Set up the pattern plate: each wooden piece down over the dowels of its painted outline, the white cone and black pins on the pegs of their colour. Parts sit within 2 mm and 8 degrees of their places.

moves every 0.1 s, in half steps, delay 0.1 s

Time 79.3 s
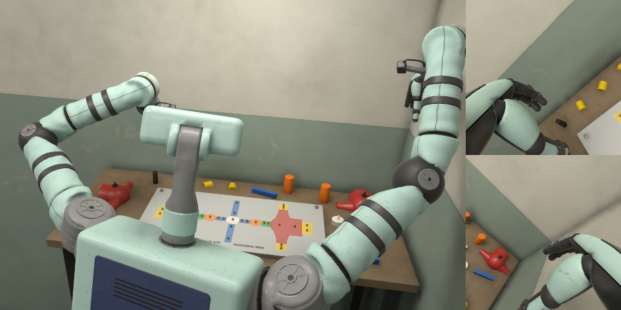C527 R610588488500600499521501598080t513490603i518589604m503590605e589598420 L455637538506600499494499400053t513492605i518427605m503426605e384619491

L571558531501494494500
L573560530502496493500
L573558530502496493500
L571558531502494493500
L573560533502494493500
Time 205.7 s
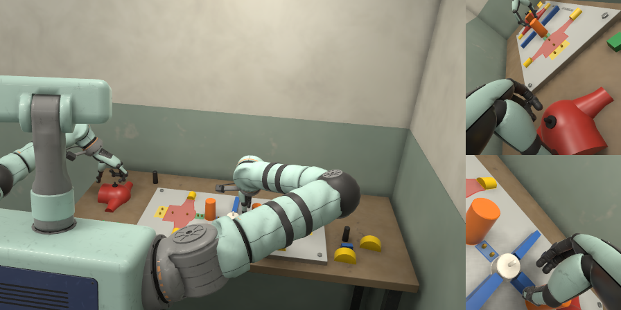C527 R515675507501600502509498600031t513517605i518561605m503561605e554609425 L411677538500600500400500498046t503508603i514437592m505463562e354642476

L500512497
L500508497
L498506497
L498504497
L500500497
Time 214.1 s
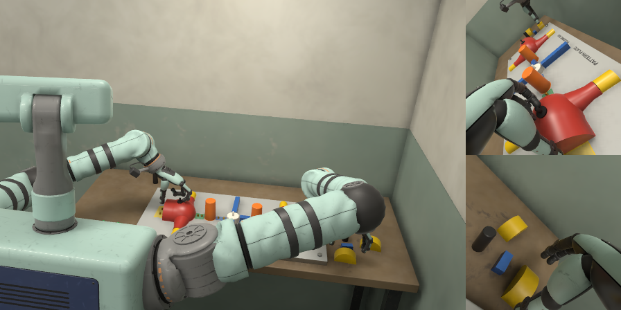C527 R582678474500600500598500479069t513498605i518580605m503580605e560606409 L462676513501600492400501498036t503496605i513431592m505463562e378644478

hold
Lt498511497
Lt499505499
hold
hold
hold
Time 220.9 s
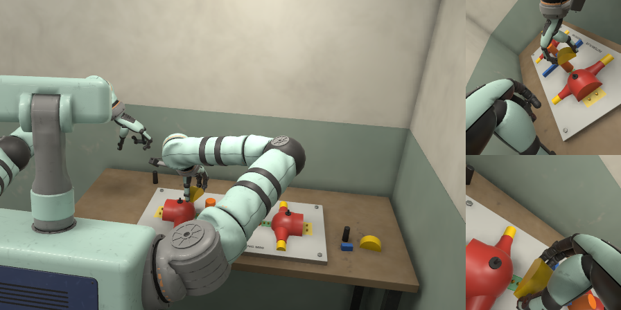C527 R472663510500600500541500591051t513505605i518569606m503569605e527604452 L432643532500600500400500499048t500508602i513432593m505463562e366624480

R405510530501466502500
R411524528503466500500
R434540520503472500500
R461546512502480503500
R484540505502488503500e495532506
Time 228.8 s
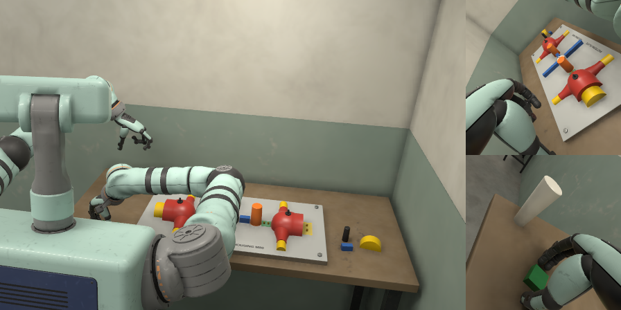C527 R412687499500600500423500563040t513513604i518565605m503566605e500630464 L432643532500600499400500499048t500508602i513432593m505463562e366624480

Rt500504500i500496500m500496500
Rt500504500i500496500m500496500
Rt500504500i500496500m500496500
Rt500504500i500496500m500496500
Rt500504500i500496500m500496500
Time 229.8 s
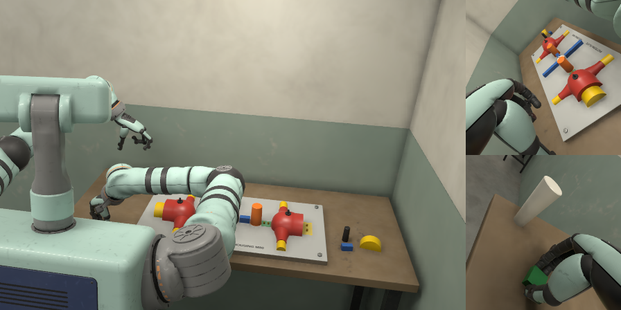C527 R412687499500600500423500563023t513520605i518555605m503555605e500630464 L432643532500600499400500499048t500508602i513432593m505463562e366624480

Rt501513497i500495498m500498499
Rt501514497i499492498m500496499
Rt501512497m500495499
Rt501512497i499491498
Lt501500500i500497504m500500503
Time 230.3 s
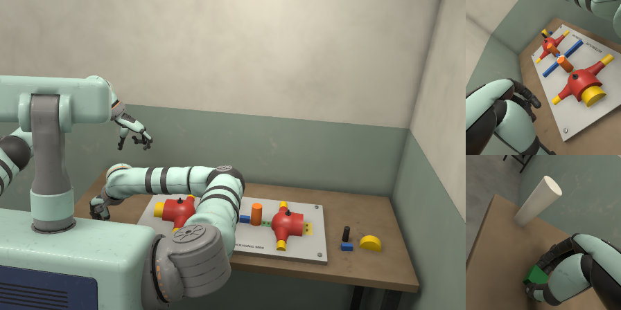C527 R412687499500600500423500563020t513523604i517555605m503556605e500630464 L432643532500600500400500499048t500508602i513432593m505463562e366624480

Lt505501501i501491510m499499517
Lt507501501i502480510m498482535
Lt510502501i503482506m498454538
Lt508501501i505491502m499455525
Lm500469507
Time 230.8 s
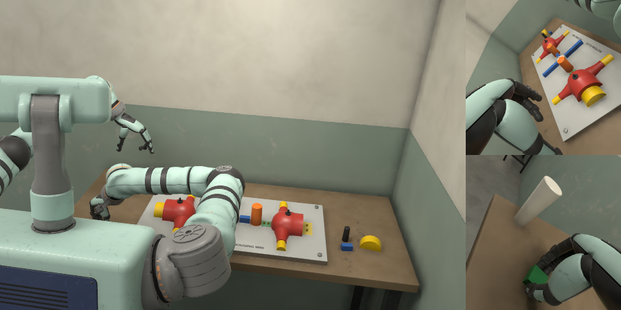C527 R412687499500600500423500563020t513523604i517555605m503556605e500630464 L432643532500600499400500499079t510510603i516410604m503427606e366624480

Lm500484499
Lt501500500m500491499
hold
Lt500494501i500505501m500503500
R502490499 L500500493500496500500t500488501i500511501m500510500
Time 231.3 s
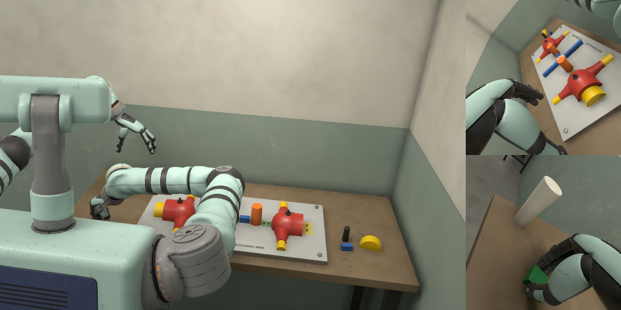C527 R412687499500600500423500563020t513523604i517555605m503556605e500630464 L432643532500600499400500499081t513509604i518412605m503411605e366624480

R503484498 L499504486500490500500t500485501i500515501m500512500
R513478498500502500500 L497510480501482502500t500488500i500512500m500512500
R529472498500506500500 L495516474501476502500t500497500i500502500m500502500
R550470500500512500500 L494524469502472499500t501486500i500508500m500506500
R570470500500518500500 L493530465499468498500t500498500i500502500m500504500
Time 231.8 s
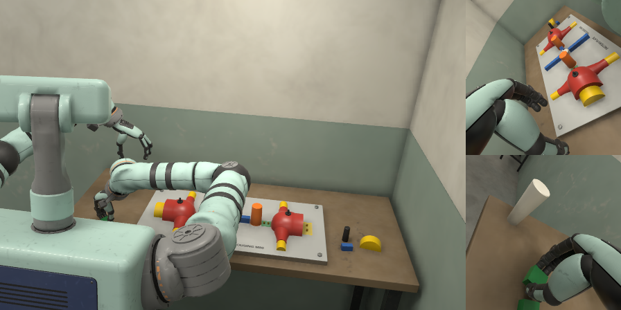C527 R418682499500600500426500567020t513523604i517555605m503556605e506626463 L431648527500600501402500480054t513493605i518427606m503424605e356629479

R585468503500522500500 L495532464499464498500t500492500i500505500m500503500
R595464503500522500500 L495532464500464500500t500504500i500498500m500501500
R598462504500522500500 L495534464500464500500m500501500
R600464502499524498500 L495532464500464500500
R600464502499524498500 L493532465500466500500
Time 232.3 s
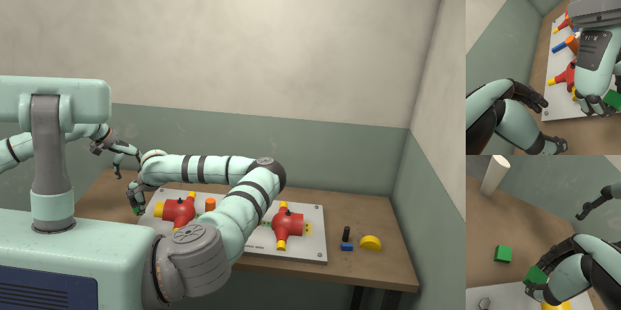C527 R444673501499600501442499581020t513523604i517555605m503555605e527619455 L429658517500600501415501447050t513492605i518429606m503428605e344633475

R598462504499524498500e562466456 L493534465499466498500
R598464504499524498500e555464453 L493532465497464500500
R598464504500524500500 L492532463498464501500
R598462504500524500500 L492532463500464500500
R598464504499524498500 L493532465500464500500
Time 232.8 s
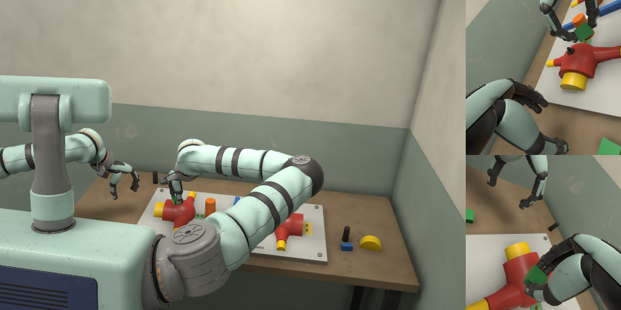C527 R471663502499600501462499593020t513523604i517555605m503555605e543610440 L427668508500600500438501421051t513492605i518429606m503429605e340635472

R598464504499524498500 L493532465500464500500
R596464505500524500500 L493532465500464500500
R598466504500524500500 L494528469498470501500
R598472504499524498500 L496522475498476501500
R598480504499524498500 L497514482500482500500
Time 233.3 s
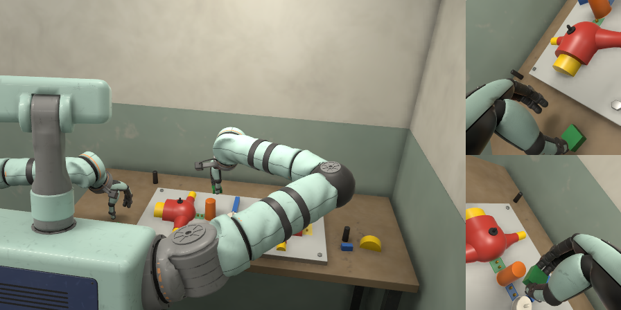C527 R499654504499600501484499599020t513523604i517555605m503555605e553606425 L426677499500600500465500406051t513492605i518429606m503429605e342637473

R600488502502522499500 L496508488500488500500
R598504504502522499500
R595524503499524498500t500512497
R578548504500522500500
R560568502502520499500
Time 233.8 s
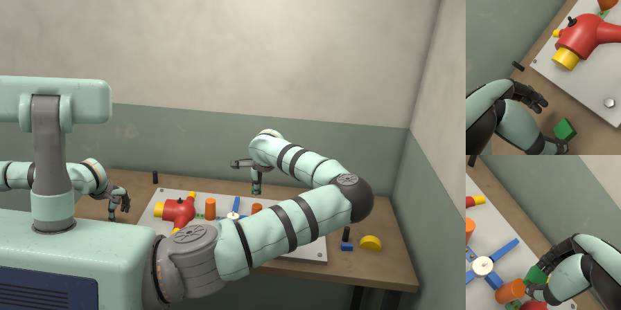C527 R525660505499600501506499600020t513522604i517555605m503556605e558607415 L425678498500600500470500405051t513492605i518429606m503429605e343638473

R536570501500516497500
R514562499500510497500e498518517
R504546499502506499500
R499528498
R498514497500502500500
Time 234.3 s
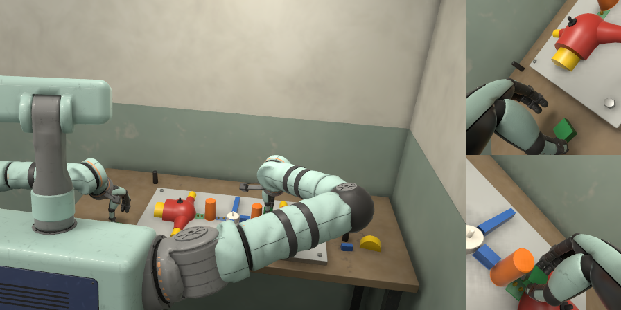C527 R531676506500600501515499599020t512522604i517555605m503556605e559612417 L425678498500600500470500405051t513492605i518429606m503429605e343638473

hold
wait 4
R496494498
hold
R496496498
hold
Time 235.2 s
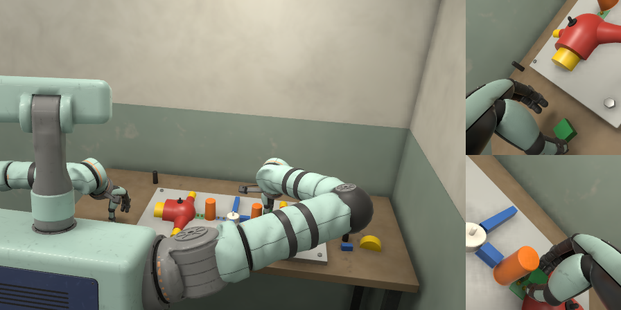C527 R530676506500600501516499599020t512522604i517555605m503556605e559612417 L425678498500600500470500405051t513492605i518429606m503429605e343638473

hold
R498508497
R498520494501498502500
R499520496
R500516497
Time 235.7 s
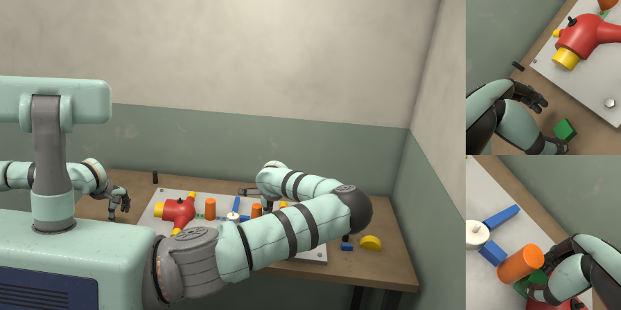C527 R530679505499600501515499599020t512522604i517555605m503556605e559614417 L425678498500600500470500405051t513492605i518429605m503429605e343638473

R498512497
R498508497
R499506498502500499500
R497506500
hold
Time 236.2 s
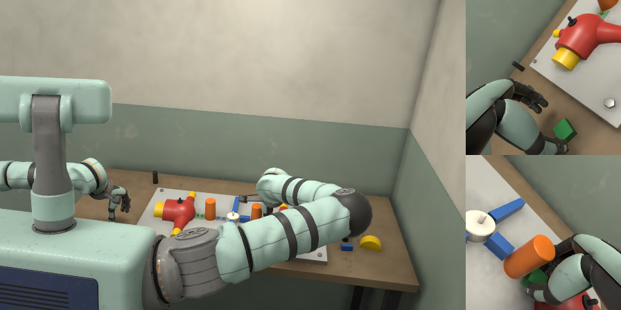C527 R530683505499600502515498599020t512522604i517555605m503556605e559616418 L425678498500600500470500405051t513492605i518429606m503429605e343638473

hold
hold
Rt501506499i500496499m500497499 L496512498500498500500t500496500i500504500m500505500
Rt500501500i500499500m500499500 L496524498
R499496498t500499500i500501500m500501500 L497526500t500496500i500505500m500505500
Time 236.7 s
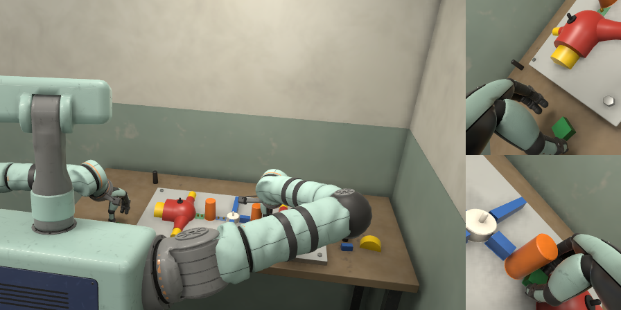C527 R530683505499600502515498599021t512521604i517555605m503556605e559616418 L425681498500600500471500404045t513490605i518431606m503432605e343640473

Rt500499500i500502500m500502500 L497524500t500496500i500505500m500505500
R499492498t500498500i500502500m500503500 L499520498t500496500i500505500m500505500
R498486497t500498500i500503500m500503500 L499514498t500496500i500506500m500505500
R498476497t500492500i500509500m500508500 L499508498500498500500t500496500i500506500m500505500
R499468498i500509500m500508500 L498504497t500495500i500506500m500505500
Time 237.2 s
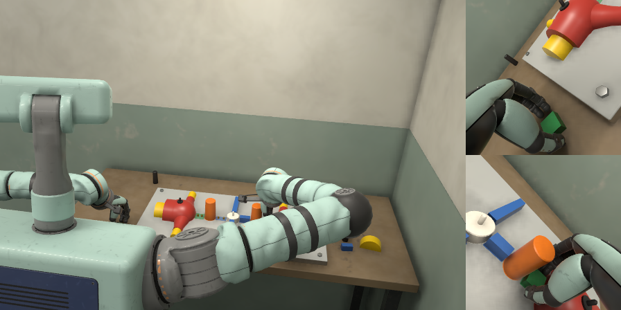C527 R530681505499600502515498599030t512518605i517560606m503561605e559615417 L425687498500600500471500404032t513484605i518439606m503439605e343643472

R499470498 L498502497500500500500t500495500i500506500m500505500
R499476498 Lt499495500i500506500m500505500
R499486498i501501500 Lt500494500i500506500m500505500
R499494498 Lt500493500i500506500m500505500
Lt500497499i500502499m500501499
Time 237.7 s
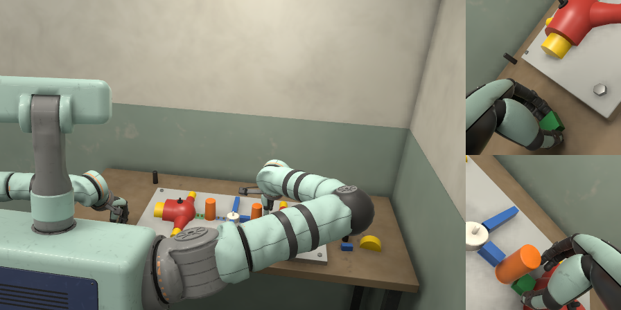C527 R530676505499600502515498599042t512512605i518567606m503567605e559613416 L425687498500600500471500404022t513481605i518447606m503446606e343644472

Lt500491498i500505498m500501499
Lt501486496i499507497m500503498
Lt501482495i499509497
R497494500 L497496500m500504498
R497484500 L499492498t501484496i500510497m500505499
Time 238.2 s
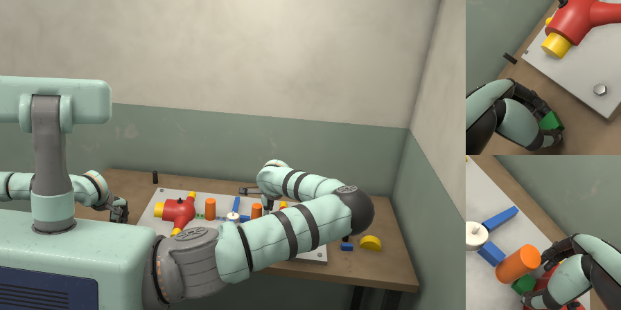C527 R530676505499600502515498599042t512512605i518567606m503567605e559613416 L425687498500600500471500404020t513479605i517447605m503446605e343644472

R499470498499500498500 L499484498t501485496
R499458496497500500500 L499470498
R498452497 L498456497
R499460498497500500500 L498438497
R499472498 L499424498
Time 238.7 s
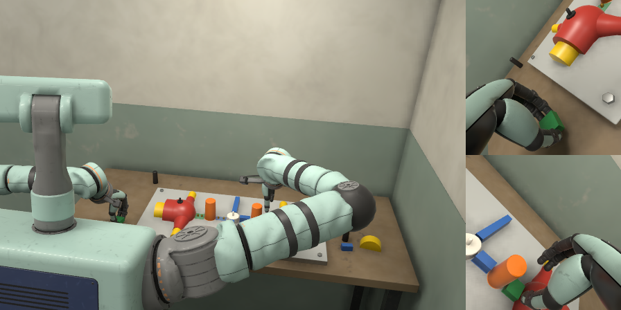C527 R530667505500600500515500599042t512512605i518567606m503567605e559609415 L425678498500600500471500404020t513479605i518447605m503446606e343637473

R499484498 L499414498
L499408498
L499418498
L499434498
L499452498
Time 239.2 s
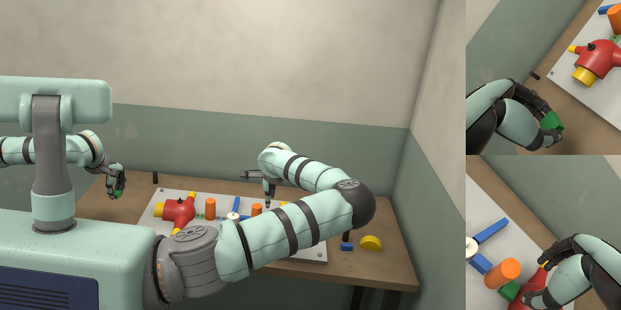C527 R530665505500600500515500599042t512512605i518567606m503567605e559609415 L425656498500600500471500404020t513479605i518447605m503446606e343622475

L499470498
L499484498
hold
hold
hold
B500497495
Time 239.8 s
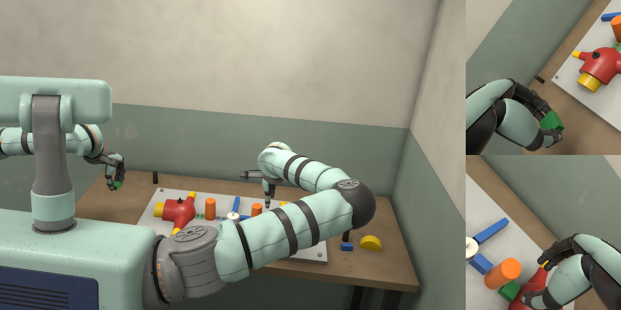C527 R530665505500600500515500599042t512512605i518567606m503567605e559609415 L425652498500600500471500404020t513479605i518447605m503446606e344619475

B501490482
B503480465
R508502497 B504472451
B504468444
L506496495t502485496m501506497 B504467443
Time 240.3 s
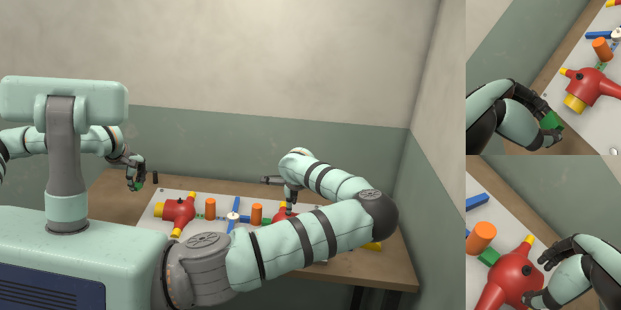C527 R555665492500600500527500596042t512512605i518567606m503567605e575609395 L449653498500600500460500408020t513479605i518447605m503446606e371619485

B504470449
B503478462
B501489479
hold
hold
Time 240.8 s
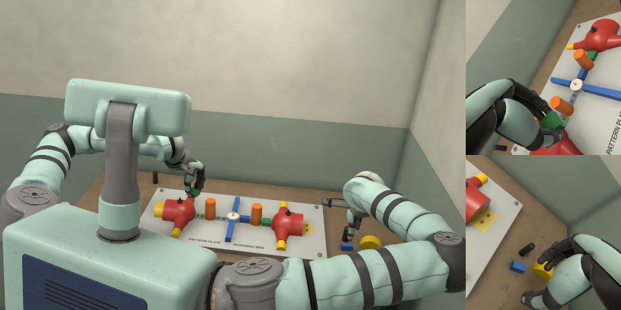C527 R583666471499600500540500592042t512512605i518567606m503567605e586609378 L479652492499600500447500415020t514479605i518447605m504446605e393619491

hold
hold
hold
hold
hold
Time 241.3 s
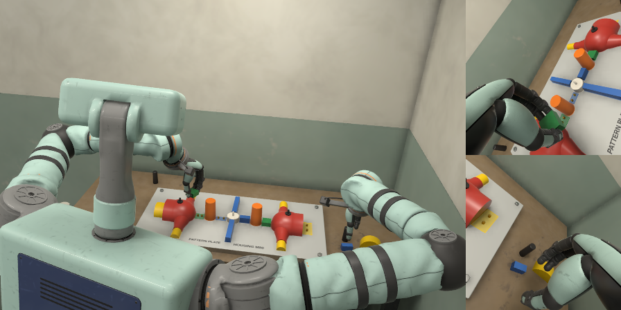C527 R582665472499600500540500592042t512512605i518567606m503567605e586609378 L479652493500600500447500415020t514479605i518447605m504446605e394619491

hold
hold
hold
R503498500500506500500t501494500i500506500m501506500 L500498503500498500500
R504500502500512500500t501489500i500511500m501511500 L500502507500496500500
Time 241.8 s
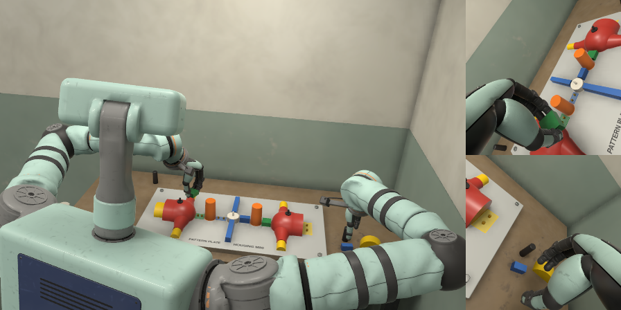C527 R582665472500600500541500591042t512512605i518567606m503567605e586609378 L478652493500600500448500415020t514479605i518447605m504446605e394619491

R506502505500516500500t500485500i500514500m500514500 L500506513500492500500
R510504507500522500500t500489500 L501510522500488500500
R512506509502528499500 L503514530500482500500
R513506510500532497500 L506518538500476500500
R516506511499534498500 L508524544502474499500
